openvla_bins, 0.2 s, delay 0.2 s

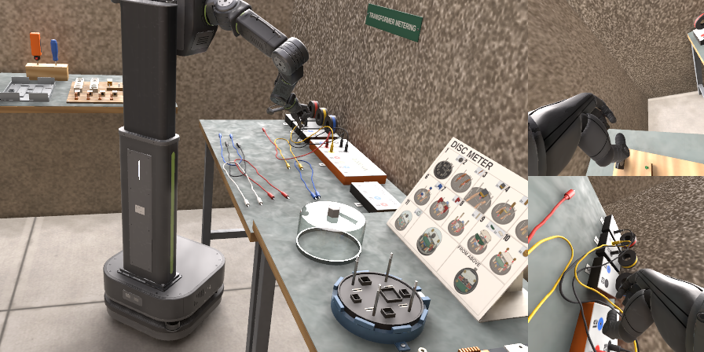R 163 -202 2060, 47 84 27, 27 -43 86, 12, tips 14 22 90, 15 57 91, 5 37 62, -8 34 56, -18 33 50. L -482 -658 2329, -8 91 40, -60 28 -75, 11, tips 15 -23 91, 14 -56 92, 5 -37 63, -9 -34 56, -18 -33 50. Base. Camera 731, 8 -91 -40

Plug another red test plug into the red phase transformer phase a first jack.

117 125 139 135 138 154 37 128 128 128 128 128 128 128 128 128 128 128 128 128 128 128 128 128 128 128 128 128 35 128 128 128 128 128 128 128 128 128 128 128 128 128 128 128 128 128 128
